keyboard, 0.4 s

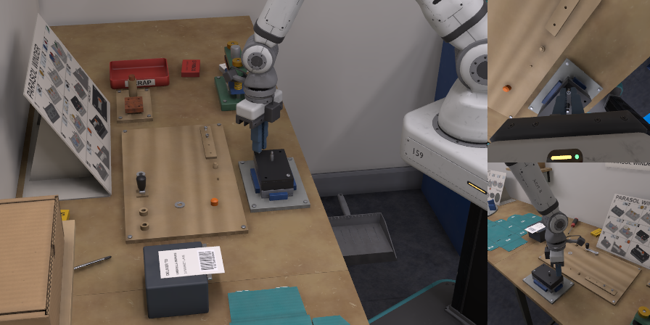R 38 951 1545, 1 100 0, 61 -1 80, 8. Base. Camera 1020, 0 54 84, 100 0 0

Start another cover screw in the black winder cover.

> f5 x2
